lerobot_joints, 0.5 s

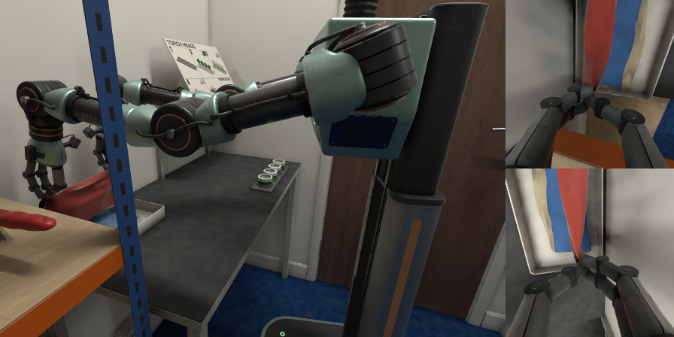R joints 66 -19 35 -11 -90 27, 715 -45 928, 21 1 -98, 96 -20 20, 0, tips 0 -13 143, 12 -3 143, -12 -4 144. L joints 65 -8 37 -3 -87 -5, 746 145 921, 25 -3 -97, -95 20 -25, 0, tips 0 2 143, 12 -4 148, -12 -8 142. Torso joints 673. Base. Camera 190 672 1216, 11 -93 -34, -99 -13 3
{"right_j1.pos": 65.9, "right_j2.pos": -18.6, "right_j3.pos": 34.6, "right_j4.pos": -10.5, "right_j5.pos": -89.7, "right_j6.pos": 26.9, "right_grip.pos": 0, "right_thumb_x.pos": 0.0, "right_thumb_y.pos": -12.7, "right_thumb_z.pos": 142.7, "right_index_x.pos": 11.5, "right_index_y.pos": -2.5, "right_index_z.pos": 142.9, "right_middle_x.pos": -11.5, "right_middle_y.pos": -4.3, "right_middle_z.pos": 144.3, "left_j1.pos": 65.0, "left_j2.pos": -8.2, "left_j3.pos": 36.6, "left_j4.pos": -3.3, "left_j5.pos": -86.8, "left_j6.pos": -4.8, "left_grip.pos": 0, "left_thumb_x.pos": 0.0, "left_thumb_y.pos": 2.4, "left_thumb_z.pos": 142.5, "left_index_x.pos": 11.5, "left_index_y.pos": -3.6, "left_index_z.pos": 147.7, "left_middle_x.pos": -11.5, "left_middle_y.pos": -8.2, "left_middle_z.pos": 142.1, "t1.pos": 673.3, "forward.pos": 0.0, "left.pos": 0.0, "turn_left.pos": 0.0}

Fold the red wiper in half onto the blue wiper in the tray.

{"right_j1.pos": 63.5, "right_j2.pos": -18.0, "right_j3.pos": 35.2, "right_j4.pos": -12.3, "right_j5.pos": -82.3, "right_j6.pos": 26.7, "right_grip.pos": 0, "right_thumb_x.pos": 0.0, "right_thumb_y.pos": 9.5, "right_thumb_z.pos": 130.8, "right_index_x.pos": 11.5, "right_index_y.pos": -17.7, "right_index_z.pos": 134.0, "right_middle_x.pos": -11.5, "right_middle_y.pos": -22.1, "right_middle_z.pos": 133.1, "left_j1.pos": 69.1, "left_j2.pos": -8.4, "left_j3.pos": 24.0, "left_j4.pos": -3.3, "left_j5.pos": -73.6, "left_j6.pos": -3.9, "left_grip.pos": 0, "left_thumb_x.pos": 0.0, "left_thumb_y.pos": -19.2, "left_thumb_z.pos": 128.4, "left_index_x.pos": 11.5, "left_index_y.pos": 22.8, "left_index_z.pos": 132.6, "left_middle_x.pos": -11.5, "left_middle_y.pos": 0.8, "left_middle_z.pos": 138.1, "t1.pos": 673.2, "forward.pos": -0.1, "left.pos": 0.0, "turn_left.pos": 0.0}
